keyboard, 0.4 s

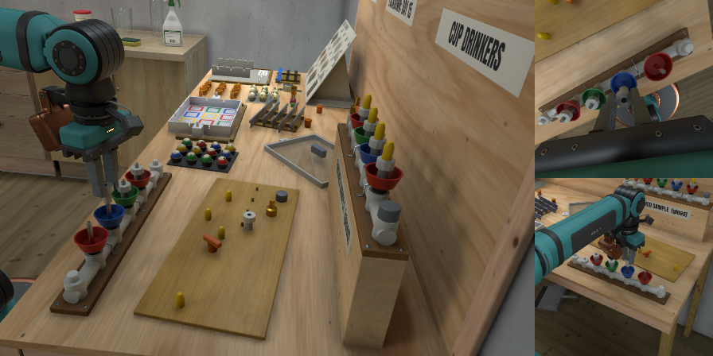R -255 365 604, -1 100 0, -34 -1 -94, 23. Camera 496, 3 48 87, 100 -6 0

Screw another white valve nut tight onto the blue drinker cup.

> f28 e4 x3
